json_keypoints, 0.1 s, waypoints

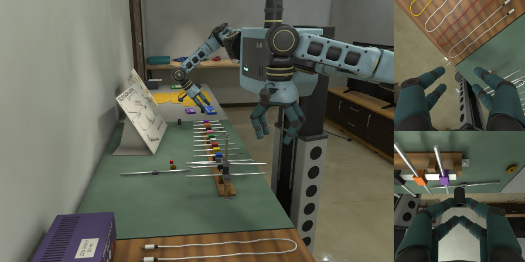R 99 -512 144, -61 17 -77, -27 -96 1, 13, tips 19 -14 130, 19 16 131, -19 5 128, -19 -7 128. L 294 408 313, -2 1 -100, 56 -83 -2, 50, tips 19 33 131, 19 -33 131, -19 -33 131, -19 33 131. Base. Camera 734 1026 579, -34 -88 -33, -93 36 -1
{"right": {"points": [173.1, -531.8, 236.7, 103.8, -495.7, 144.1, 94.8, -527.9, 144.3], "thumb": [18.6, -14.1, 130.4], "index": [18.6, 15.5, 131.1], "middle": [-18.6, 5.3, 127.7], "ring": [-18.6, -7.0, 127.8]}, "left": {"points": [296.2, 406.9, 433.4, 313.7, 378.9, 312.9, 274.5, 436.7, 314.0], "thumb": [18.6, 33.1, 130.8], "index": [18.6, -32.9, 130.8], "middle": [-18.6, -32.8, 131.1], "ring": [-18.6, 32.8, 130.9]}, "base": [0.0, 0.0, 0.000]}

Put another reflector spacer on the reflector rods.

{"right": {"points": [201.2, -438.2, 265.9, 129.7, -407.2, 174.1, 124.2, -426.5, 174.1], "thumb": [18.6, -5.4, 127.3], "index": [18.6, -0.7, 124.6], "middle": [-18.6, -0.4, 125.0], "ring": [-18.6, -1.2, 125.1]}, "left": {"points": [296.5, 406.2, 433.7, 314.5, 377.9, 313.2, 275.0, 436.4, 314.2], "thumb": [18.6, 33.7, 130.9], "index": [18.6, -33.7, 130.4], "middle": [-18.6, -32.4, 130.9], "ring": [-18.6, 32.4, 131.0]}, "base": [0.0, -0.1, 0.000]}
